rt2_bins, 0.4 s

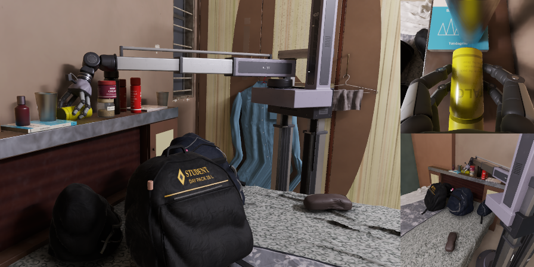R 1172 20 419, 42 34 -84, 63 -77 0, 50, tips 18 -33 146, 18 34 146, -18 29 146, -18 -31 146. Camera 1339 1399 583, -48 -86 -18, -88 48 2

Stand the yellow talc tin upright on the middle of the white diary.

0 128 128 137 128 128 128 183 128 128 128 128 128 128 128 128 128 128 128 128
